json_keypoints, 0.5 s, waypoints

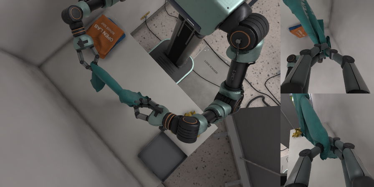R 534 -135 410, 35 82 -46, 93 -37 6, 0, tips 0 -7 147, 12 6 147, -12 6 148. L 505 146 520, 31 -76 -56, 90 4 44, 0, tips 0 3 145, 12 -6 148, -12 -7 145. Base. Camera 518 179 1322, -7 -8 -99, -74 67 0
{"right": {"points": [492.2, -233.3, 465.1, 525.0, -131.6, 409.6, 543.6, -138.9, 410.8], "thumb": [0.0, -7.4, 146.8], "index": [11.5, 5.9, 147.4], "middle": [-11.5, 5.6, 147.6]}, "left": {"points": [467.2, 237.3, 588.0, 513.9, 146.0, 524.8, 496.0, 145.1, 515.9], "thumb": [0.0, 2.9, 144.6], "index": [11.5, -6.4, 147.6], "middle": [-11.5, -7.4, 144.8]}, "base": [0.0, 0.0, 0.000]}

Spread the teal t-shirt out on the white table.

{"right": {"points": [545.6, -210.3, 436.0, 593.4, -113.9, 381.9, 610.8, -123.6, 383.6], "thumb": [0.0, 24.9, 126.1], "index": [11.5, -17.2, 134.5], "middle": [-11.5, -19.0, 133.2]}, "left": {"points": [530.0, 234.9, 581.2, 592.7, 150.3, 522.8, 575.6, 146.6, 513.1], "thumb": [0.0, -23.9, 126.1], "index": [11.5, 19.6, 133.2], "middle": [-11.5, 11.9, 135.3]}, "base": [0.2, -0.1, 0.000]}
